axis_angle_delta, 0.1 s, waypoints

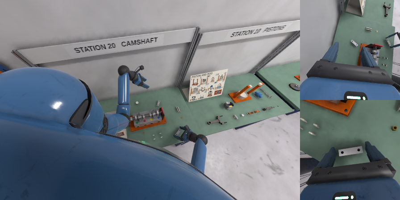R 404 -91 27, 16 62 -77, 97 -25 0, 90. L 559 311 307, 46 -46 -76, -71 -70 0, 68. Base. Camera 91 31 936, 46 24 -85, 46 -89 0

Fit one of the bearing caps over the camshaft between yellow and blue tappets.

right position: 0.0 0.0 -0.3; rotation: 0.17 0.19 -0.97 0.4
left position: 0.0 0.0 0.0; rotation: -0.89 -0.20 -0.41 0.1
base: 0.0 0.0 0.0
